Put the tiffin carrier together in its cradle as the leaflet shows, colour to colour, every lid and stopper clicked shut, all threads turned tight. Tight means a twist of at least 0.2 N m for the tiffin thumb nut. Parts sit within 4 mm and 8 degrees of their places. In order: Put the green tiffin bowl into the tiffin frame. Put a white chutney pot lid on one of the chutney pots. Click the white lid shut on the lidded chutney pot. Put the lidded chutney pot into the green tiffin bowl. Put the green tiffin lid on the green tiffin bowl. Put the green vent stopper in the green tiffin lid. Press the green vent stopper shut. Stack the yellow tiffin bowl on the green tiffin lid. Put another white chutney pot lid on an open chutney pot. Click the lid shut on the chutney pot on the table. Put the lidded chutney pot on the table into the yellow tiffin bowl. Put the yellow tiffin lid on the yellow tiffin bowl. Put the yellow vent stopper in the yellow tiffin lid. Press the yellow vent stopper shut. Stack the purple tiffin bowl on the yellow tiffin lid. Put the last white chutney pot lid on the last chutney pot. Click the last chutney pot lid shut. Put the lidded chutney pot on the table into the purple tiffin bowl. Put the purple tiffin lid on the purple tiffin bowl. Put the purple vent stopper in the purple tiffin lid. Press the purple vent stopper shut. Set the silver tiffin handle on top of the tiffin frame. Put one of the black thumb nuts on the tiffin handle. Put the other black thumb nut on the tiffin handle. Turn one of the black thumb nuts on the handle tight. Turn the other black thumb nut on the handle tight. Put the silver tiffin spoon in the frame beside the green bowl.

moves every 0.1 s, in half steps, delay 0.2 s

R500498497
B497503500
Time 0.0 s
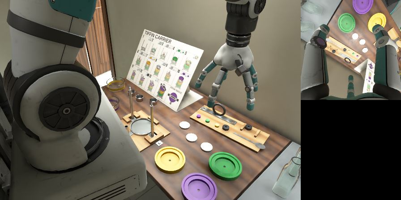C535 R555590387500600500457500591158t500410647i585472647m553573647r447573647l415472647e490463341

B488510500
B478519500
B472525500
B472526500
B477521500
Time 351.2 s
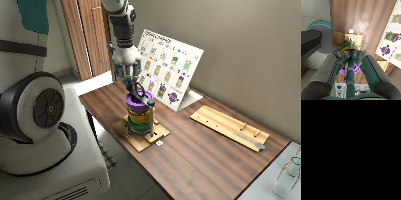C535 R476606434500600500599500512008t500488647i511496647m507509647r493510648l489497647e452473363

R500500497500396500500
R498500499500396500500
R498498499500396500500
R500498497500396500500
R500498497500396500500
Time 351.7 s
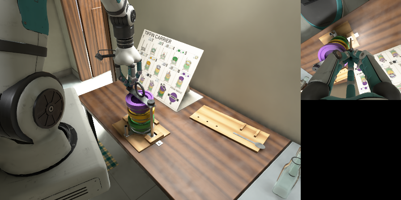C535 R476606434500600500554500584008t500488647i511496647m507509647r493510648l489497647e452473363

R500498497500396500500
R500498497500396500500
R500498497500396500500
R500498497500396500500
R500498497500396500500
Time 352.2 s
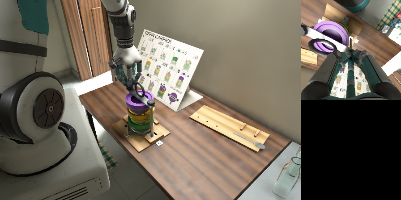C535 R476606433500600500461500592008t500488647i511496647m507509647r493510648l489497647e452473363

R498498499500396500500
R498498499501396498500
R500498497501396498500
R500498497500396500500
R500498497500396500500
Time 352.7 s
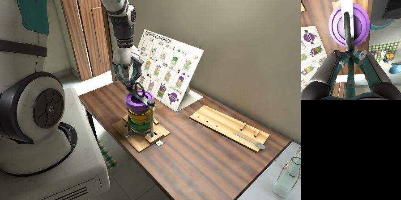C535 R476606434500600500402500519008t500488647i511496647m507509647r493510648l489497647e452473363

R500500497500396500500
R500498497500396500500
R500498497500396500500
R500502497500422500500
R498510499500466500500
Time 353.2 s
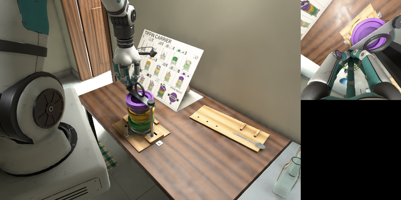C535 R476606433500600499435500424008t500488647i511496647m507509647r493510648l489497647e452473363

R498510499500518500500
R500508497501568498500
R500508497501594498500r501498499
R501508498500602500500
R501508498500604500500
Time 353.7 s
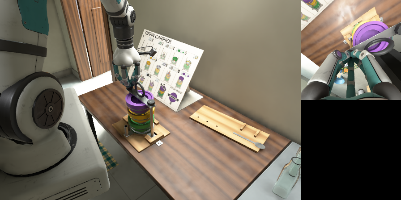C535 R476607434500600500414500449007t500488647i511496647m507509647r493510647l489496647e452473364

R500508497500604500500m498499499r501497499
R500506497500604500500
R500506497500604500500r501498499
R500506497500604500500
R500506497500604500500m499499500
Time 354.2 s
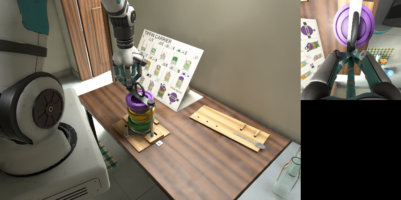C535 R476607434500600500408500540007t500488647i511496647m507509647r494510647l489496647e453473364

R500506497500604500500
R500506497500604500500i498502500r500499500
R500506497500604500500
R500506497502604501500i498502500
R500506497502604501500i499502499
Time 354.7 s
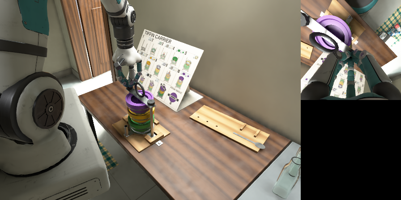C535 R476607434500600500479500598007t500488647i511496647m507509647r493509647l489496647e453473364

R500506497500604500500
R500506497500604500500i499501499
R500506497500604500500r501499499
R500506497500578500500l502500499
R498506496500536500500
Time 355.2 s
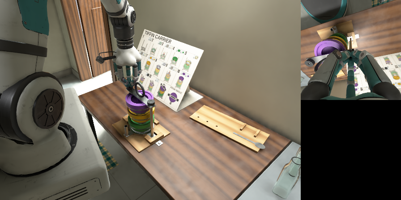C535 R476607434500600500573500569007t500488647i511496647m507508647r493510647l489497647e453473364

hold
Ri499501500
Rt500501500i500501500m500501500r500499500l501500500
R500500497t500497500i503500500m502503500r498502500l497499500
R500492497t500493500i507498500m504506500r496505500l494498500
R500488497t500491499i509497499m506508499r494507499l491497499
R500490497500502500500t500490500i510497500m506509500r494508500l490496500
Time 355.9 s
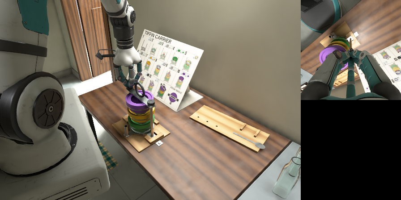C535 R476606434500600500578500562012t500486647i513496647m508511647r492511647l487496647e452473363

Rt500493500
hold
Rm501502500
Rl499500500
R500506497
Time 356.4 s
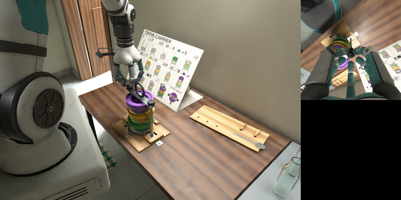C535 R476605434500600500579500562032t500476647i523493647m514520647r486519647l477492647e452473363

R500516497
R500522497
R500520497
R500512497
hold
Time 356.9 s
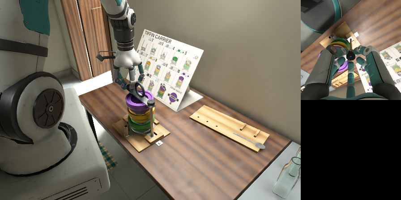C535 R476610434500600500579500562032t500476647i523493647m514520647r486519647l477492647e453474365

hold
Rt500501500i499500500m500499500r501499500l501501500
Rt500504500i495501500m498497500r503496500l504502500
Rt500508500i492503500m496494500r504495500l507503500
Rt500506500i494502500m494492500r504495500l507503500
Rt500506500i494502500m497495500r504495500l506502500
Rt500503498i496501498m499498498r502497498l503501498
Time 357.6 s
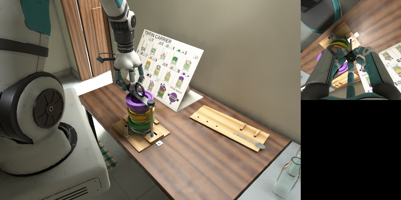C535 R476610433500600500579500562023t500481647i519494648m512516647r488516648l481494647e453474366

Rt500509495i488504493m494492493r507490493l511503493
Rt500514491i480507487m489485488r512484487l518506488
Rt500516490i477508485m487482486r514481485l521507486
R500498497502516501500t500515491m487483488r513482486l521506487
R498496499502540501500i478507486
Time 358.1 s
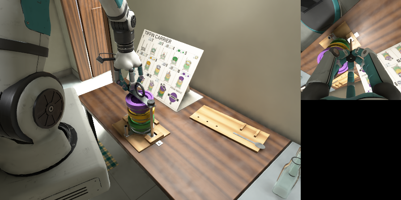C535 R476610433500600500579500562020t500482646i517494647m511515646r489515647l483495646e453475366

R498496499500556500500t500515492l520505488
R498496499500560500500r512481487
R498496499500560500500
R500496497500560500500
R500496497500546500500
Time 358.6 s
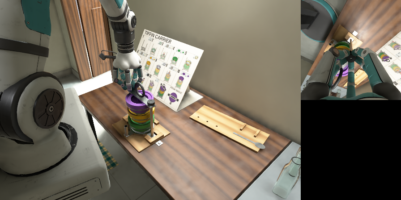C535 R476610433500600500597500524020t500482646i517493647m511514646r490515647l483495646e453475366

Ri479510486m485485488r510480487l521503488
hold
hold
hold
Ri479511486r509480487l521501488
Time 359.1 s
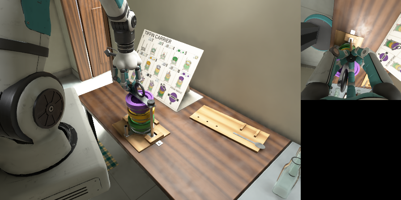C535 R476610433500600500600500499020t500482646i517493647m512514646r491515647l483496646e453475366

hold
R498494499
hold
hold
R498494499501478498500t500511494i485508491m489490492r507485491l515501492
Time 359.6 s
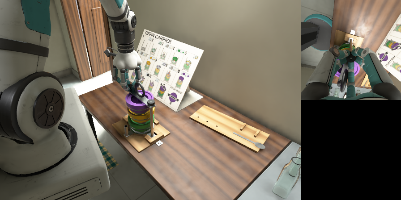C535 R476610433500600500600500499020t500482646i517494647m512514646r490515647l483495646e453475366

R498494499501452498500t500503499i495503498m497497498r502495498l505500498
R500494497500442500500t500499500i500499500m501500500r501501500l500501500
R500496497500440500500i500498500r502502500l499501500
R500496497500440500500t500499499i500497499m503499499r502502499
R500498497500444500500i500498499m502500499l499502499
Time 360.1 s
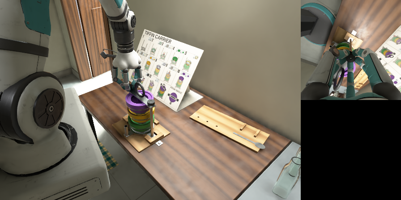C535 R476610434500600500592500539024t500480647i519495648m511517647r487516647l482492647e453474365

R500498497500466500500t500498499i502498499m502501499r500502499l498502499
R500498497500488500500
Rl498501499
hold
hold
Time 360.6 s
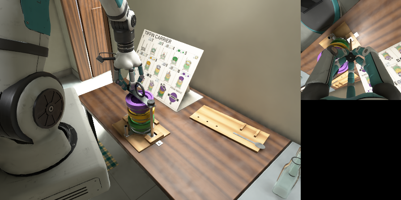C535 R476610434500600500579500562028t500478646i521492647m514517646r488518647l480494646e453474365

hold
R500500497
hold
R500500497
Rl499500501
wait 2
Rt500502501i497502500m498499501r501497500l502500501
Rt500506501i495503500m496496501r502495500l506501500
Rt500507501m494494501l505501500
Ri495502500m497496500r503495500l506502500
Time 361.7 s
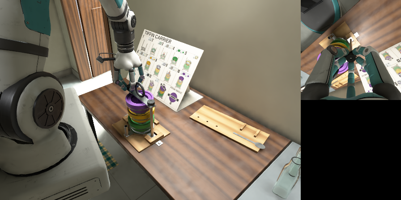C535 R476610433500600500579500562025t500480647i519493647m513517647r488517647l480493647e453474365

Rt500504498i495502498m497496498r503496498l505502498
Rt500510494i487504493m492490492r508489493l513504493
Rt500515490i480507487m488483487r512483487l520506487
Rt500516490i478507486m487482486r513481486l521507486
R500498497500514500500l520506487
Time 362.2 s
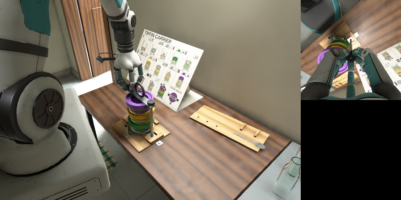C535 R476610433500600500579500562020t500482647i517494647m511515647r490515647l483494647e453474365

R500498497500538500500i480507486r512482487
R500498497500554500500
R498498499500560500500i480509487m485484487r510481487l520503488
R500496500500562500500i480511487m483486487r508480487l520501488
R500496500500562500500i481513487m482487487r506479487l521499488
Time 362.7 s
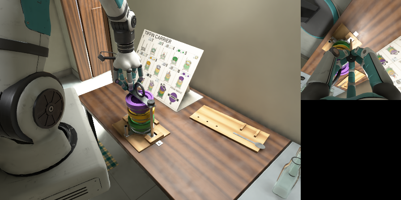C535 R476610433500600500595500531021t500482647i516491646m514512646r493517646l482498646e453475366

R500496497500548500500i483515488m480488488r504478488l522496488
Ri484517488m480489488r504477488l523495488
R500496497501506498500m480490488r503476488l524494488
Ri485518488m479490488r503476487l524495487
hold
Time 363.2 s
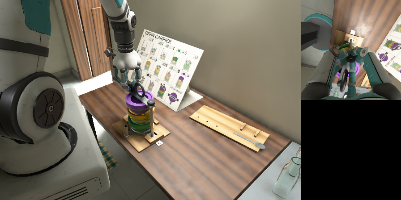C535 R476610434500600500600500499020t500482646i515490646m514511646r494518646l482497646e453475366

Ri485518488r503475487l521504488
hold
R501496496500488500500t500507496i491506494m491493494r504488494l511503494
R501496496500464500500t500499500i500499500m500499500r501500500l501500500
R501496496502448501500m501500500r500501500l499500500
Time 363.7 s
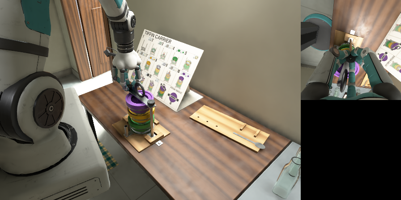C535 R476610434500600500600500503020t500483646i515492646m513513646r492518647l484491646e453475366

R500498497502442501500i501500500m501500500
R500498497500440500500t500500499i500500499m501500499l499501499
R500498497500440500500i501499499m501500499r500501499l499501499
R500498497500454500500t500498499i502499499m502502499r499502499l497501499
R500498497500478500500t500498500r499503500l497500500
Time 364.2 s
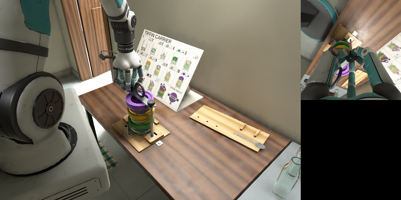C535 R476610433500600500587500549025t500480647i518491647m514515647r491519647l482489647e453474365

Rt500498500i501499500r499502500l498500500
Rt500499500m500501500r499500500
Ri501501500m499501500r498498500l500502500
Rt500503501i499504501m496500501r499495500l501504501
Rt500506501i498504501m495497501r502492500l505505501
Rt500505500i497503500m493494500r501495500l503503500
